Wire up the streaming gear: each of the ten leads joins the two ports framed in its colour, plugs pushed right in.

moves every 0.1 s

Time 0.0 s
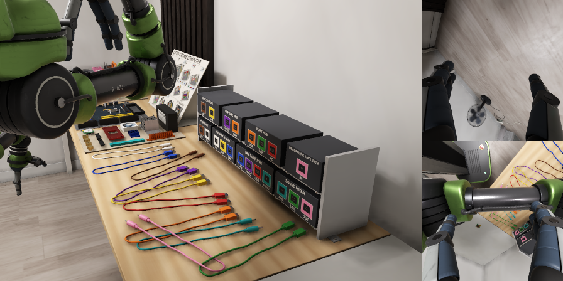C522 R448524432500600500533500595126t500425646i512574647m488574647e467546480 L324671591499588548467545417126t500575645i512426647m488426647e328609493

R500500499 L500499499
R500499499 L500498499
R500496499e500498500 L500495499e500495502
R500491498e500493500 L500491499e500490502
R500486498e500488500 L500486499e500485502
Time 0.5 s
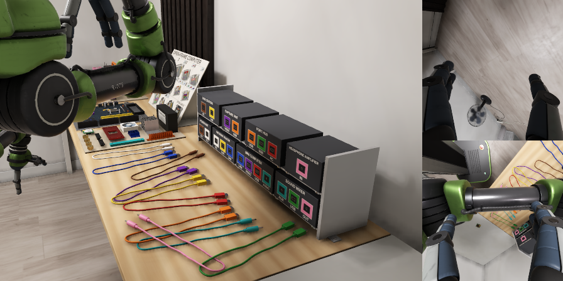C522 R448522432500600500533500595126t500425646i512574647m488574647e467545480 L324669591499588548467545417126t500575645i512426647m488426647e328608493

R500482498e500484500 L500481499e500480502
R500478499e500480500 L500477499e500476501
R500473499e500476500 L500472499e500474501
R500469499e500472500 L500469499e500473501
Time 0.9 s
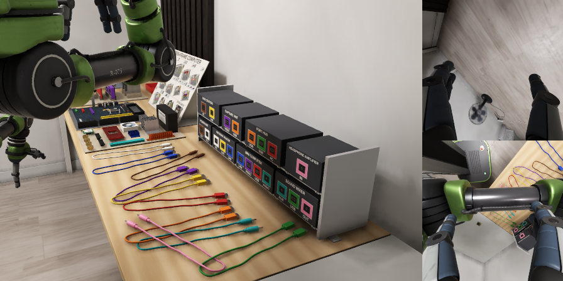C522 R448514432500600500533500594126t500425646i512574647m488574647e467538480 L324661591499588548467545417126t500575645i512426647m488426647e328601493

R500470498e500472500 L500469499e500473501
R500471498e500473500 L500470499e500473501
R500474498e500476500 L500472499e500473501
R500474499e500476500 L500473499e500473501
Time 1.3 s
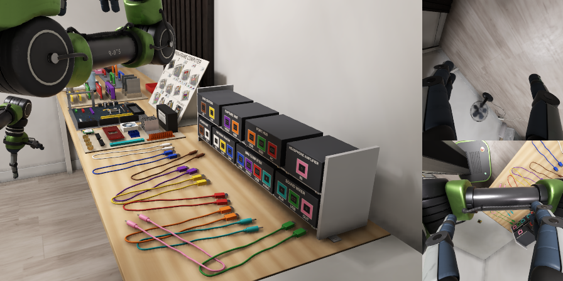C522 R448504432500600500533500595126t500425646i512574647m488574647e467527480 L324652591499588548467545417126t500575645i512426647m488426647e328592493

R500475499e500478500 L500475499e500473502
R500475499e500477500 L500474499e500473502
R500475498e500478500 L500474499e500473502
R500474498e500476500 L500473499e500473502
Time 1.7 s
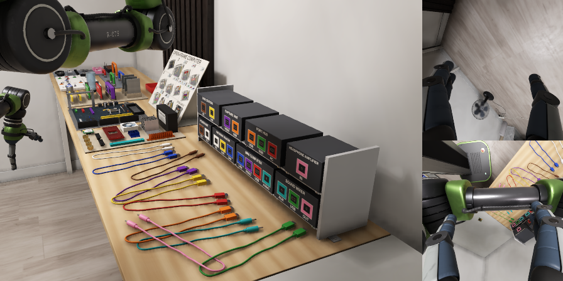C522 R448495432500600500533500595126t500425646i512574647m488574647e467519480 L324643591499588548467545417126t500575645i512426647m488426647e328584493

R500474498e500477500 L500473499e500473502
R500475499e500477500 L500474499e500473502
R500475499e500478500 L500474499e500473502
R500476499e500478500 L500475499e500473502
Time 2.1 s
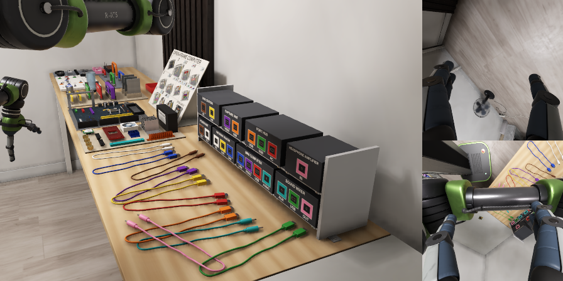C522 R448487432500600500533500594126t500425646i512574647m488574647e467510480 L324634591499588548467545417126t500575645i512426647m488426647e328575493

R500475498e500478500 L500475499e500473502
R500475498e500478500 L500475499e500473502
R500475498e500478500 L500474499e500473502
R500474498e500476500 L500472499e500473502
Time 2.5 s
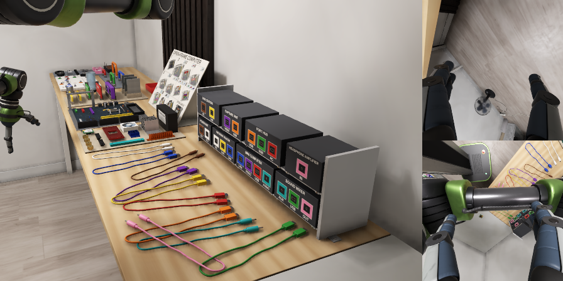C522 R448478432500600500533500595126t500425646i512574647m488574647e467501480 L324626591499588548467545417126t500575645i512426647m488426647e328566493

R500474499e500477500 L500473499e500473501
R500475499e500477500 L500474499e500473502
R500476499e500478500 L500475498e500473502
R500475498e500477500 L500474498e500473502
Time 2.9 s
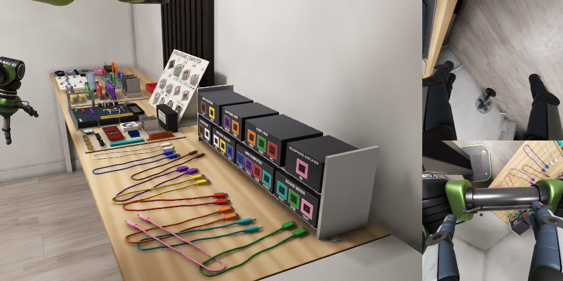C522 R448471432500600500533500594126t500425646i512574647m488574647e467493481 L324618591499588548467545417126t500575645i512426647m488426647e328558493

R500474498e500476500 L500473499e500473502
R500475498e500477500 L500474499e500473502
R500475498e500478500 L500474499e500473502
R500475498e500478500 L500475499e500473502
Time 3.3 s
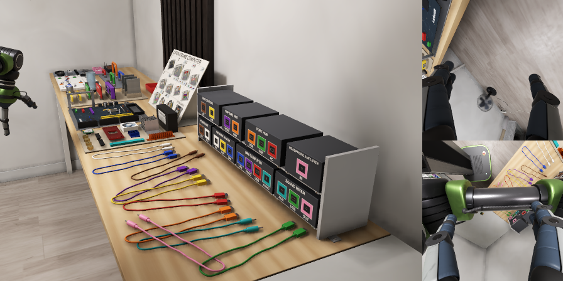C522 R448461432500600500533500595126t500425646i512574647m488574647e467484480 L324608591499588548467545417126t500575645i512426647m488426647e328549492

R500474499e500477500 L500474499e500473502
R500474499e500477500 L500474499e500473502
R500475499e500478500 L500474499e500473502
R500476498e500478500 L500474498e500473502
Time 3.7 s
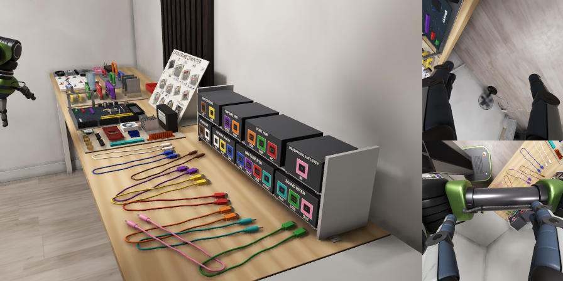C522 R448452432500600500533500594126t500425646i512574647m488574647e467475481 L324600591499588548467545417126t500575645i512426647m488426647e328540493

R500475498e500478500 L500474498e500473502
R500476498e500478500 L500475498e500472502
R500478498e500481500 L500477499e501471502
R500482498e500485499 L500481499e501474503
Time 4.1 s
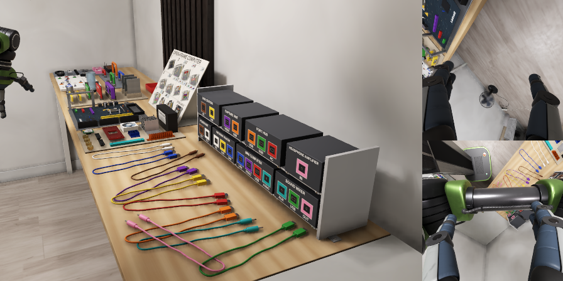C522 R448445432500600500533500595126t500425646i512574647m488574647e467467480 L324593591499588548467545417126t500575645i512426647m488426647e328532492

R500487498e500490500 L500486499e501480503
R500492499 L500492498e501489502
hold
hold
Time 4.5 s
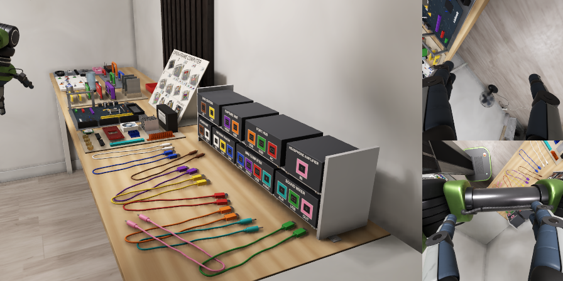C522 R448442432500600500533500595126t500425646i512574647m488574647e467464480 L324590591499588548467545417126t500575645i512426647m488426647e328527492

L500498499
hold
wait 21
R499500498498500501500
R498500499496500503500
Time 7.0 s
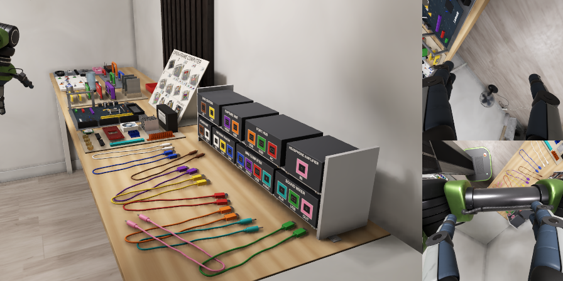C522 R448442432499600499533501594126t500425646i512574647m488574647e467464480 L324589591499588548467545417126t500575645i512426647m488426647e328527492

R497501499495501504500
R497501500493501505500
R496502500491501506500
R495502501489501507500
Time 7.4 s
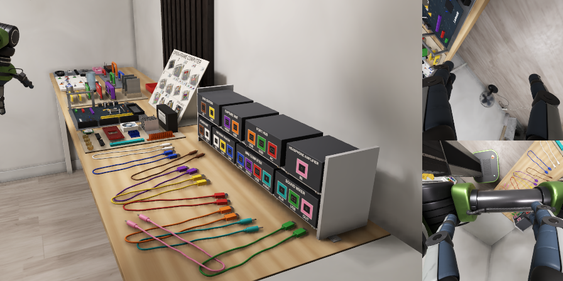C522 R446442432493599490533512594126t500425646i512574647m488574647e467469480 L324589591499588548467545417126t500575645i512426647m488426647e328527492

R493502502488501509500
R493502502487501510500
R492502502485501511500
R492502502483500513500
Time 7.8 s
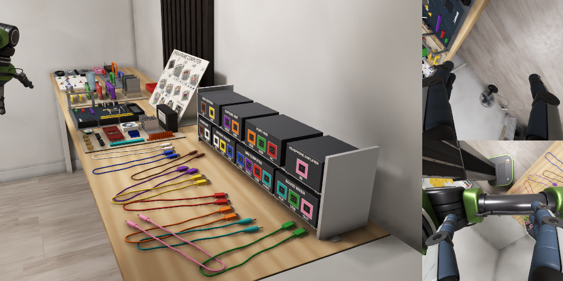C522 R444443433482595474532531590126t500425646i512574647m488574647e466478479 L324589591499588548467545417126t500575645i512426647m488426647e328527492

R491502502482500514500
R490501501481499516500
R490500501480499518500
R490498501478499520500
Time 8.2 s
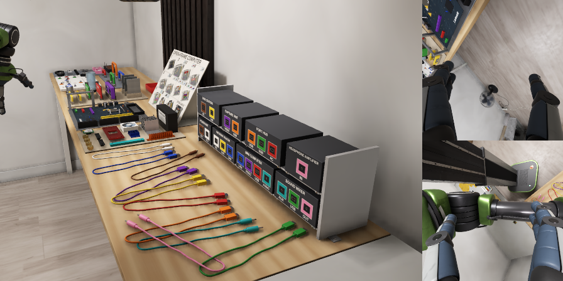C522 R440443434467583455524553581126t500425646i512574647m488574647e464492475 L324589591499588548467545417126t500575645i512426647m488426647e328527492

R491496501477499522500
R491495502476500524500
R492493504476501525500
R494492507475502527500
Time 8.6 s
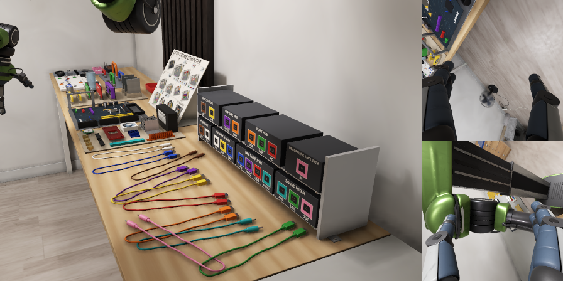C522 R436441435446551433503580560126t500425646i512574647m488574647e461508467 L324589591499588548467545417126t500575645i512426647m488426647e328527492

R496491511474503528500
R498491516472505529500
R500492522471507529500
R502494527470509528500
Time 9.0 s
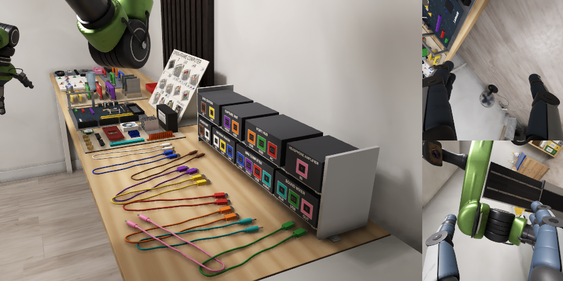C522 R435437440433512427479591535126t500425646i512574647m488574647e456525454 L324589591499588548467545417126t500575645i512426647m488426647e328527492

R505497533469511528500
R508502539467513528500
R510509544466515527500
R512517549464516525500
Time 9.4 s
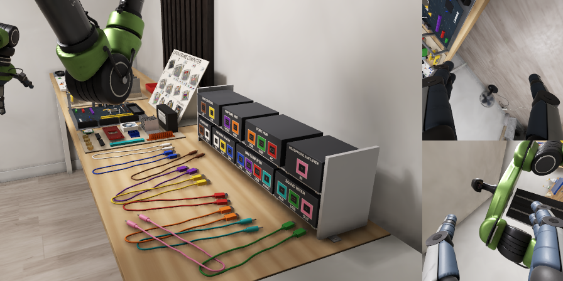C522 R438436455428457446448585501126t500425646i512574647m488574647e449539436 L324589591499588548467545417126t500575645i512426647m488426647e328527492

R514526552463517524500
R516536554461518522500
R517547554460519520500
R517559552459520517500
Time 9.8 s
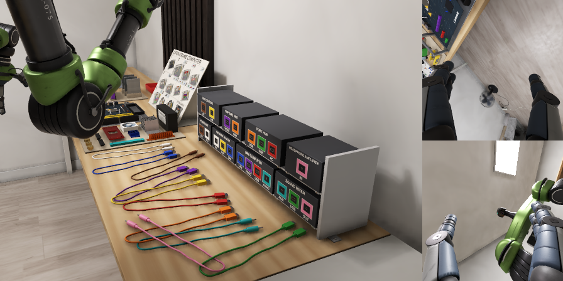C522 R443448476437423490426564479126t500425646i512574647m488574647e440549413 L324589591499588548467545417126t500575645i512426647m488426647e328527492

R517572549457520515500
R515584544456519513500
R513596538454518511500
R509609532450517509500
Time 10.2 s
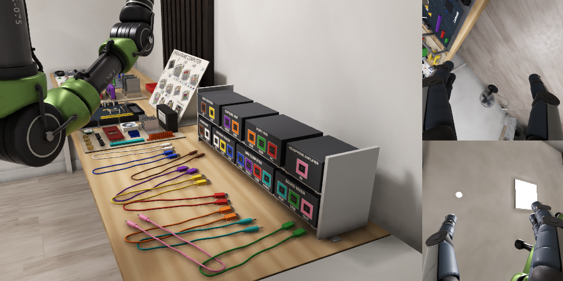C522 R449478493452424544412538471126t500425646i512574647m488574647e429551389 L324589591499588548467545417126t500575645i512426647m488426647e328527493

R503625528445516506500
R497631525442513503500
R491624523443508500500
R488606522448504498500
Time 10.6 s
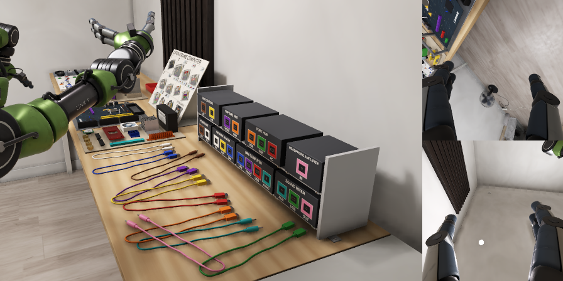C522 R448517502464462585407516467126t500425646i512574647m488574647e422547368 L324589591499588548467545417126t500575645i512426647m488426647e328527493

R488587521454501496500
R490572519459500495500
R493560514462500494500
R496551508464501493500
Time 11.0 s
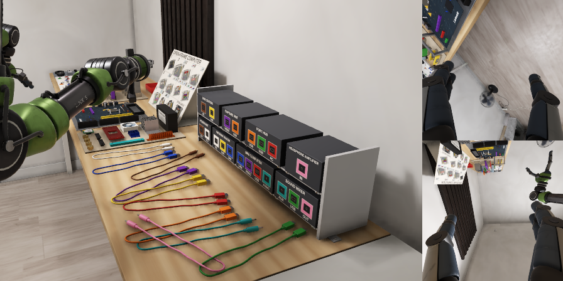C522 R445548510464515592407502463126t500425646i512574647m488574647e424548368 L324589591499588548467545417126t500575645i512426647m488426647e328527493

R501544500466503493500
R506540493468505493500
R510535487469507493500
R514529482471509494500
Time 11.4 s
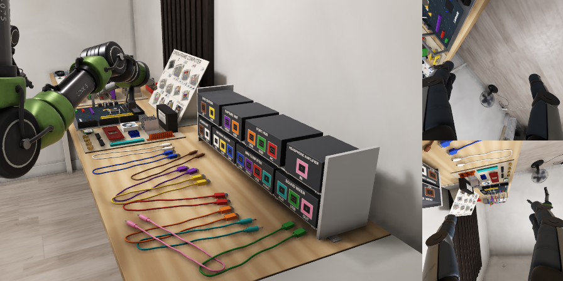C522 R447563507472551581405497469126t500425646i512574647m488574647e427549373 L324589591499588548467545417126t500575645i512426647m488426647e328527493

R516523478472510494500
R517520474474511495500
R517515471475512495500
R516511469477513496500
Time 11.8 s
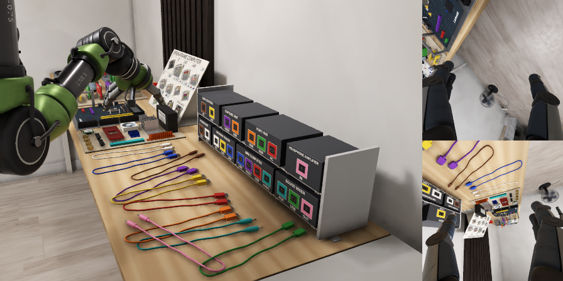C522 R452570500484572567402495481126t500425646i512574647m488574647e428550377 L324589591499588548467545417126t500575645i512426647m488426647e328527493

R515507468479514496500
R513504468481514497500
R512501469482513498500
R509500470484513498500
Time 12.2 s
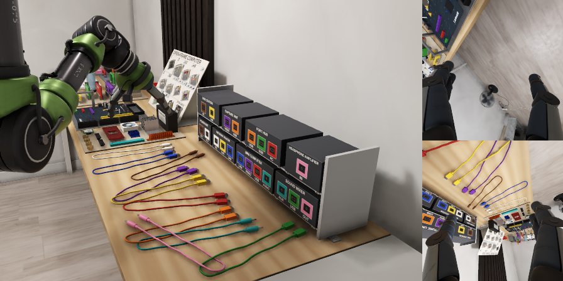C522 R458572488498588548400497500126t500425646i512574647m488574647e429550380 L324589591499588548467545417126t500575645i512426647m488426647e328527493

R507499471485512499500
R505497473487512499500
R504496475488511499500
R503496477490511500500
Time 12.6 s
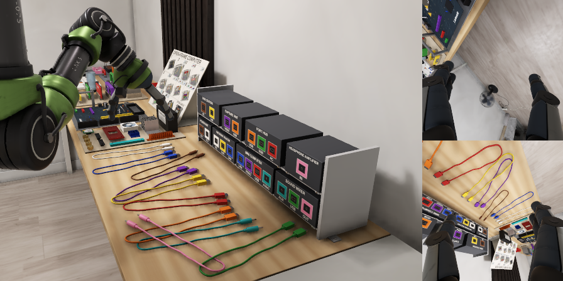C522 R460571478505594534401500515126t500425646i512574647m488574647e430551382 L324589591499588548467545417126t500575645i512426647m488426647e328527493

R501496479491510500500
R500496481493509500500
R500496484494507500500
R500496487495506500500
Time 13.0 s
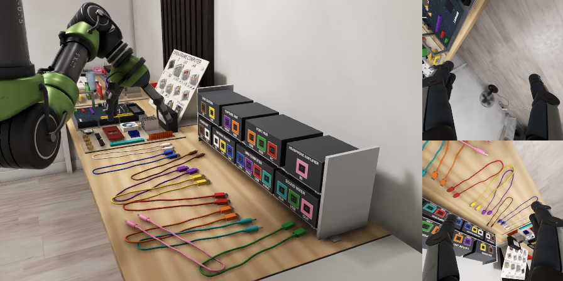C522 R460570473507596526403501524126t500425646i512574647m488574647e430551383 L324589591499588548467545417126t500575645i512426647m488426647e328527493

R500497490496504500500
R499498492497503501500
R499498494498502501500
hold
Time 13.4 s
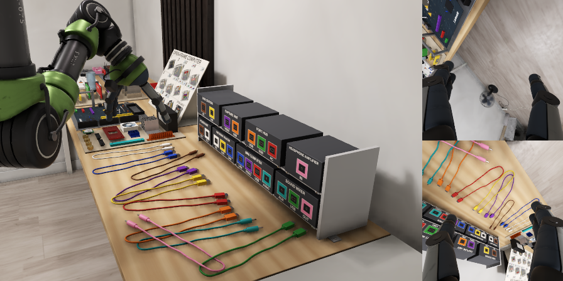C522 R460569470508597522404501528126t500425646i512574647m488574647e430551384 L324589591499588548467545417126t500575645i512426647m488426647e328527493

hold
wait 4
R501500498
hold
hold
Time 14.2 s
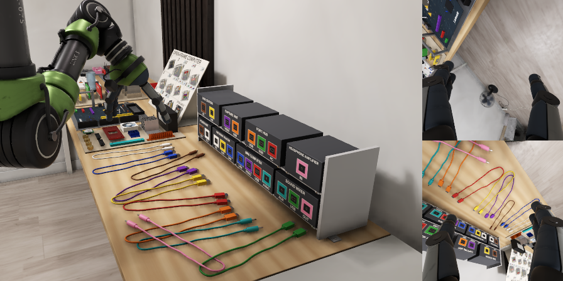C522 R460569469508597521404501528126t500425646i512574647m488574647e430551384 L324589591499588548467545417126t500575645i512426647m488426647e328527493

hold
R491505503t500504500i500496500m500496500 L497500488499503500500t500496500i500504500m500504500
R481511509t500512500i500488500m500488500 L492501476499507501500t500488500i500512500m500512500
R467520517501500501500 L486504459497513502500t500488500i500512500m500512500
R457526522503499501500t500511499i500490499m500490499 L482504448496520504500t500489500i500511500m500511500
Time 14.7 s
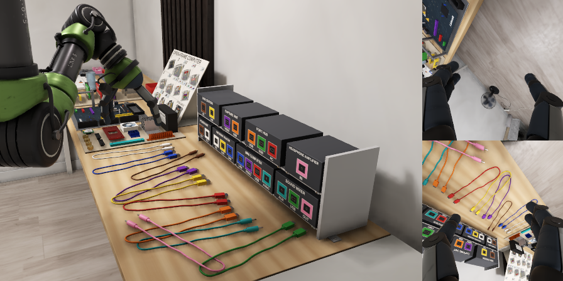C522 R455573472508597521404501528111t500435646i512563647m488563647e431551385 L322590585502589546461543419112t500565646i512436647m488436647e327532486

R448532526504498502500t500511499i500490499m500490499 L479506439494526505500t500489500i500511500m500511500
R444535528504498504500t500511500i500489500m500489500 L478506436493530507500t500489500i500511500m500511500
R443536530503499506500t500512500i500488500m500488500 L477506434493531508500t500489500i500511500m500511500
R443536531502500507500t500513497i500487497m500487497 L478506435494532508500t500489499i500511498m500511498
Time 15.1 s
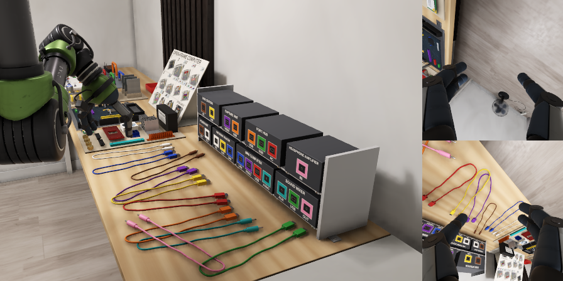C522 R436584482504597525404497527086t500448645i512551647m488551647e432551390 L315592564509592538434534434086t500552646i512449647m488449647e325543468

R442536531501502507500t500512494i500488494m500488494 L479506438495528508500t500489495i500511494m500511494
R442536531500503507500t500513487i500487487m500487487 L482506444497524507500t500489490i500512489m500512489
R442536531498505507500t500512487i500488487m500488487 L485505453498517506500t500487485i500513486m500513486
R443535531496505506500t500511490i500489490m500489490 L489504463499512504500t500488488i500511489m500511489
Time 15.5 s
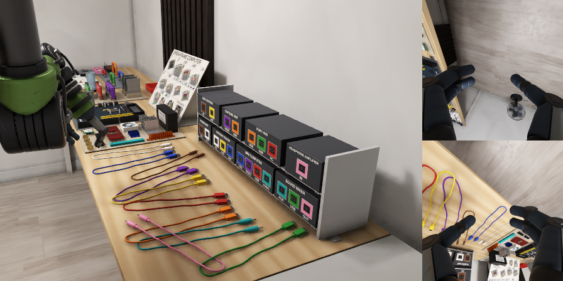C522 R416597493498597525405491530052t500465634i512534635m488534635e428551403 L308594544512594531414526455055t500538637i512465636m488465636e325549449

R447533529495506505500t500511495i500490495m500490495 L493502477t500489493i500511494m500511494
R452529526495505503500t500510499i500491499m500491499 L497501489499503501500t500490497i500510498m500510498
R462523520496504502500t500506500i500495500m500495500 Lt500498498i500505499m500505499
R471517515497503501500t500505500i500495500m500495500 Lt500488493i500512496m500512496
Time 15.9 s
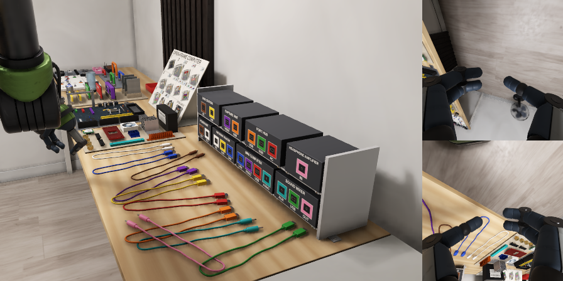C522 R399608502496598519408489537030t500476630i512523631m488523631e420547419 L306595538512595529411523460032t500526629i512477631m488477631e325550444

R483510508t500501500i500499500m500499500 Lt500496499i500503499m500503499
Rt500509496i500494498m500494498 Lt500486493i500510496m500510496
R499500499500500501500t500502500i500497500m500497500 Lt500502504i500497502m500497502
Rt500510495i500493497m500493497
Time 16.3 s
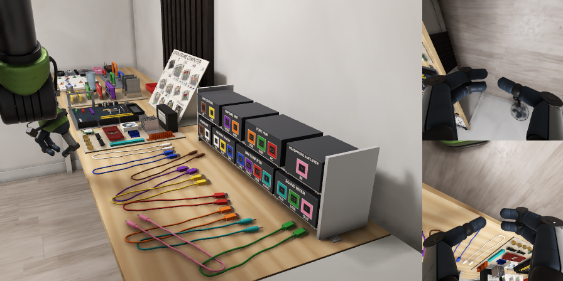C522 R394611505496598518408489538020t500482628i512519630m488519630e417545423 L306595538512595529411523460015t500516625i512484628m488484628e325550444

Rt500499501i500500501m500500501
Rt500498501
Rt500495503
hold
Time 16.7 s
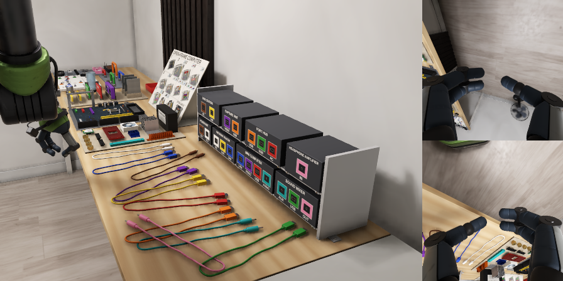C522 R394610505496598518408489538020t500481629i512519631m488519631e417545423 L306595538512595529411523460026t500522630i512479630m488479630e325550444

L500498498
hold
L501498498
hold
hold
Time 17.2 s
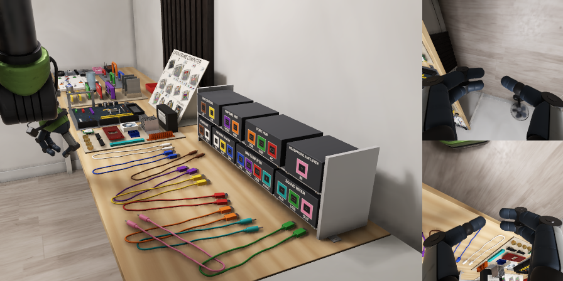C522 R394610505496598518408489538021t500480630i512519631m488519631e417545423 L307595538512595529411523460026t500522630i512479630m488479630e325550444

B501501498
B505505493
B512512485
B518518477
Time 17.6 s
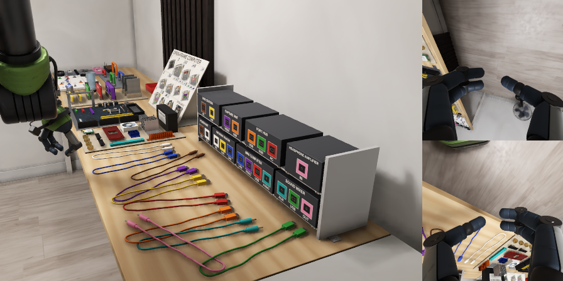C522 R396610507496598519409489541021t500480630i512519631m488519631e417545425 L309594543513595529410523463026t500522630i512479630m488479630e325550448

B524523470
B530528463
B535533456
B539537450
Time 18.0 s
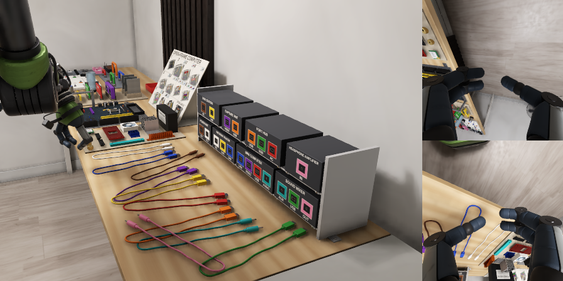C522 R402610521498598518415489551021t500480630i512519631m488519631e413545436 L320595568516595527406523474026t500522630i512479630m488479630e325550468

B543540445
B547543441
B550545438
B551547436
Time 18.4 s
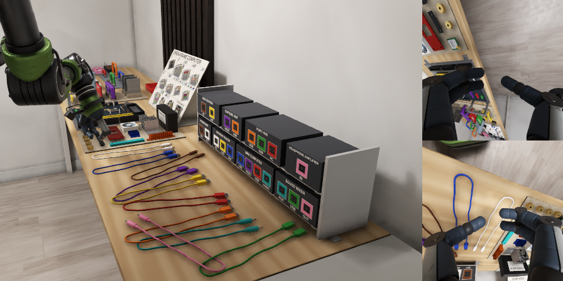C522 R414610540502598519426489566021t500480630i512519631m488519631e410545453 L342595600521595523403523491026t500522630i512479630m488479630e329550501

B552547435
B553547435
B552547435
B550546437
